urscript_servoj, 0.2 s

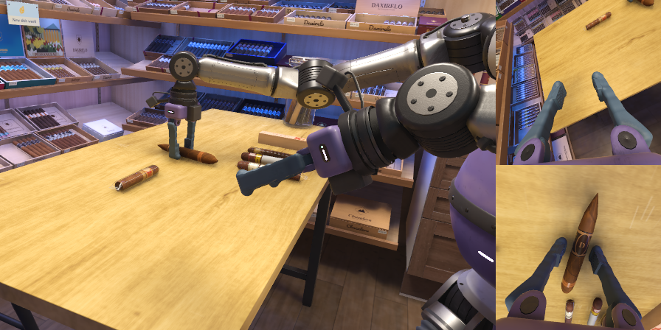R joints 53 47 -26 46 49 -96 35, 545 -607 17, 0 0 -100, -79 -61 0, 40. L joints 84 20 -95 92 -126 30 -150, 578 -88 144, 48 -69 -54, -85 -51 -10, 46. Torso joints 145. Camera 787 301 307, -41 -86 -32, -91 40 9
servoj([0.9293, 0.8267, -0.4542, 0.8004, 0.8469, -1.6702, 0.6097]) # right
rq_move(154) # right
servoj([1.4716, 0.3481, -1.6659, 1.6092, -2.2027, 0.5264, -2.6204]) # left
rq_move(138) # left
set_torso([0.145])

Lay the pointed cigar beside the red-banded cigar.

servoj([0.9459, 0.8385, -0.4499, 0.8267, 0.8479, -1.7072, 0.6181]) # right
servoj([1.4715, 0.3489, -1.6656, 1.6102, -2.2034, 0.5266, -2.6199]) # left
